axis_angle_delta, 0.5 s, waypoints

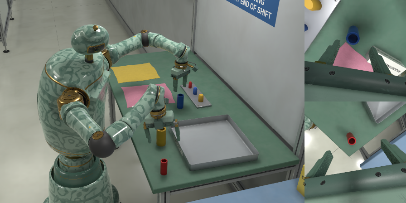R 492 -249 173, 19 1 -98, 98 -1 19, 110. L 526 290 132, 0 -1 -100, -59 -81 1, 67. Base. Camera 598 -1438 1048, -11 86 -50, 99 13 0

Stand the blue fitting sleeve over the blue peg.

right position: 0.0 0.0 0.0
left position: 0.5 0.6 -6.9; rotation: 0.12 -0.99 0.10 0.1
base: 0.0 0.0 0.0
